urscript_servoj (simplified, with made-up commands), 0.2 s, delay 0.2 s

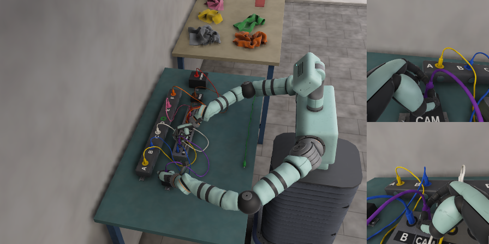R joints 72 27 -59 69 57 -33 95, 663 59 931, 7 80 -60, 100 -9 1, 4, tips 15 27 91, 15 49 92, 5 38 53. L joints 62 64 -61 74 114 -22 42, 675 260 933, 21 -78 -60, -97 -26 0, 3, tips 15 -27 90, 16 -49 92, 5 -38 53. Torso joints 230. Base. Camera 277 1260 2275, 20 -69 -69, -97 -23 -5
right: servoj([1.2524, 0.4795, -1.0381, 1.2064, 0.9905, -0.5786, 1.6621])
right: rq_move(244)
right: set_thumb([0.015, 0.027, 0.091])
right: set_index([0.015, 0.049, 0.092])
right: set_middle([0.005, 0.038, 0.053])
left: servoj([1.0798, 1.1136, -1.0576, 1.2966, 1.9931, -0.3761, 0.7246])
left: rq_move(245)
left: set_thumb([0.015, -0.027, 0.090])
left: set_index([0.016, -0.049, 0.092])
left: set_middle([0.005, -0.038, 0.053])
set_torso([0.230])
set_base([0.000, 0.000, 0.0000])

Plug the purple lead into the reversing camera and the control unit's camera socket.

right: servoj([1.2232, 0.4662, -1.0256, 1.1933, 0.9210, -0.5317, 1.6514])
right: rq_move(255)
right: set_thumb([0.017, 0.044, 0.081])
right: set_index([0.019, 0.033, 0.082])
right: set_middle([0.005, 0.037, 0.053])
left: servoj([1.0582, 1.0983, -1.0417, 1.2873, 1.9934, -0.3638, 0.6946])
left: rq_move(254)
left: set_thumb([0.017, -0.043, 0.081])
left: set_index([0.018, -0.034, 0.082])
left: set_middle([0.005, -0.037, 0.053])
set_base([0.000, 0.000, 0.0002])
